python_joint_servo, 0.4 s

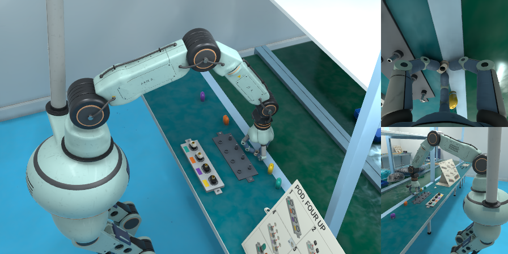R joints 8 55 80 2 37 32, 556 -81 0, 0 1 -100, 74 -67 0, 20, tips 0 -19 133, 16 9 132, -15 9 132. Torso joints 274. Base. Camera -189 -1161 1348, 29 67 -69, 92 -39 1
arm.servo_j([0.139, 0.963, 1.402, 0.043, 0.640, 0.563])
arm.gripper.move(0.020)
arm.move_thumb(0.000, -0.019, 0.133)
arm.move_index(0.016, 0.009, 0.132)
arm.move_middle(-0.015, 0.009, 0.132)
torso.move(0.274)
base.move(0.000, 0.000, 0.000)

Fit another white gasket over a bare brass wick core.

arm.servo_j([0.143, 0.890, 1.460, 0.043, 0.653, 0.533])
arm.gripper.move(0.017)
arm.move_thumb(0.000, -0.018, 0.131)
arm.move_index(0.014, 0.008, 0.131)
arm.move_middle(-0.015, 0.008, 0.132)
